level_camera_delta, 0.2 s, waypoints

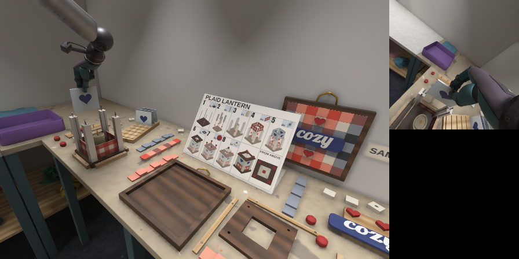R -451 178 759, -15 99 4, -81 -14 57, 0, tips 15 40 124, 23 53 125, 7 53 125, -10 43 56, -22 41 51. Base. Camera 466, 2 41 91, 100 -4 0

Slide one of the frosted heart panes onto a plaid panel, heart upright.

R496509496508504494500t501517493i499490496m499492496r500499500l500500500 B500501500
